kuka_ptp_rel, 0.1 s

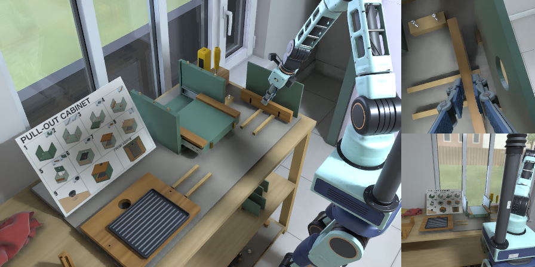R joints 43 40 13 116 18 8 -51, 490 -224 86, 34 1 -94, -1 -100 -1, 17. Torso joints 422. Base. Camera -153 956 1119, 47 -56 -68, -76 -64 0

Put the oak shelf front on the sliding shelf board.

PTP_REL {A1 -0.04, A2 -0.78, A3 0.03, A4 0.56, A5 0.05, A6 0.18, A7 0.15}
GRIP(0.0)
